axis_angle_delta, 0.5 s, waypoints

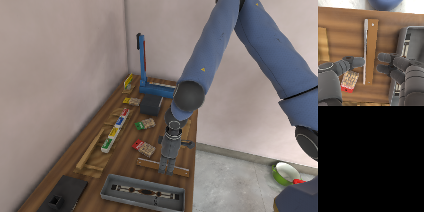R 532 -382 55, 0 -1 -100, 39 92 -1, 28, tips 0 -26 159, 15 24 160, -15 25 160. Base. Camera 683 -1 679, -19 -76 -62, -98 18 7

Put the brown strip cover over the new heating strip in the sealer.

position: 0.0 -0.1 -4.8; rotation: 0.71 -0.70 0.02 0.5; gripper: 2.9; thumb: 0.0 0.0 0.0; index: 0.0 0.1 0.0; middle: 0.0 0.0 0.0
base: 0.0 0.0 0.0
